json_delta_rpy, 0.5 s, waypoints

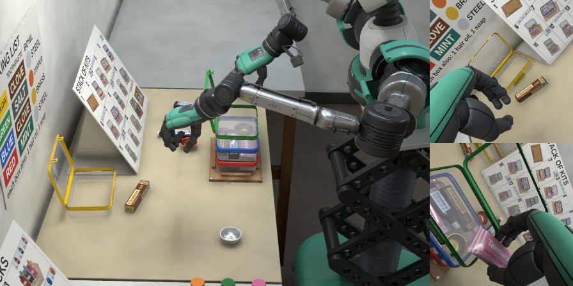R 428 10 184, 8 -27 -96, 96 28 1, 36, tips 15 22 124, 24 73 125, 6 72 125, -10 42 56, -22 42 51. L 597 339 206, 9 -4 -100, -94 32 -10, 15, tips 15 -32 124, 24 -62 125, 7 -62 125, -10 -40 66, -22 -39 59. Base. Camera 524 1693 1075, 0 -84 -54, -100 0 1

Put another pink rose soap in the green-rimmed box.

{"right": {"position": {"x": 17.7, "y": 102.1, "z": -12.0}, "rotation": {"roll": 0.3, "pitch": 0.0, "yaw": -15.8}, "grip": 0.22, "thumb": {"thumb_x": 1.9, "thumb_y": 20.9, "thumb_z": -5.1}, "index": {"index_x": -1.1, "index_y": -11.5, "index_z": -1.6}, "middle": {"middle_x": -0.7, "middle_y": -10.7, "middle_z": -3.1}, "ring": {"ring_x": 0.5, "ring_y": -1.2, "ring_z": 1.1}, "little": {"little_x": 0.7, "little_y": -0.8, "little_z": 0.6}}, "left": {"position": {"x": 0.0, "y": -1.1, "z": -0.7}, "rotation": {"roll": -0.1, "pitch": -0.2, "yaw": 0.1}, "grip": 0.16, "thumb": {"thumb_x": 0.0, "thumb_y": 0.3, "thumb_z": 0.0}, "index": {"index_x": 0.0, "index_y": -0.2, "index_z": 0.0}, "middle": {"middle_x": 0.0, "middle_y": -0.1, "middle_z": 0.0}, "ring": {"ring_x": 0.0, "ring_y": 0.0, "ring_z": 0.1}, "little": {"little_x": 0.2, "little_y": 0.0, "little_z": 0.1}}, "base": {"forward": -0.1, "left": 0.3, "turn_left": 0.0}}
